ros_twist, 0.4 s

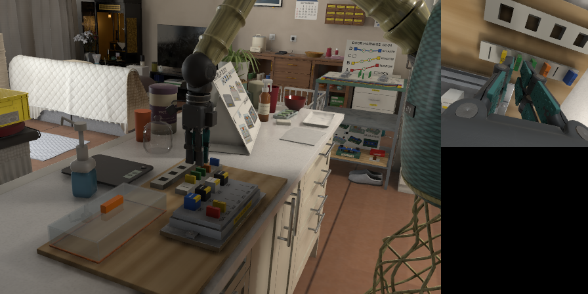R 716 -20 95, 0 1 -100, -33 -95 0, 14. Base. Camera 567 990 472, 8 -94 -32, -99 -10 4

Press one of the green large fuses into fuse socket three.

twist: {linear: {x: 0.006, y: -0.014, z: -0.034}, angular: {x: 0.00, y: 0.00, z: 0.00}}
gripper: {position: 0.014}
cmd_vel: {linear: {x: 0.000, y: 0.000}, angular: {z: 0.000}}
